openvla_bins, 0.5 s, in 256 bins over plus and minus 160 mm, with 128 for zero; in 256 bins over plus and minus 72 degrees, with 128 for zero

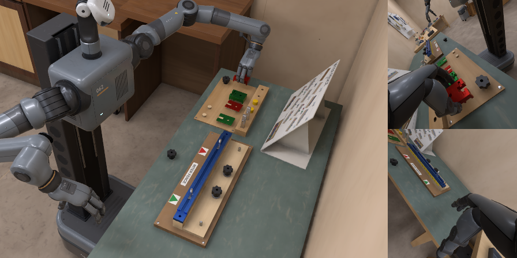R -328 232 1161, -6 71 70, 99 11 -2, 96, tips 17 -13 122, 29 106 123, 6 107 125, -18 107 121. L 231 -248 1874, -6 71 70, 44 -61 66, 44, tips 17 -17 124, 26 -78 125, 6 -78 125, -13 -40 61. Camera 1179, 6 -71 -70

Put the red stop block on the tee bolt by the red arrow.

128 128 128 128 128 128 255 128 128 128 128 128 128 128 128 128 128 128 128 111 130 40 128 128 128 78 128 128 128 128 128 128 128 128 128 128 127 127
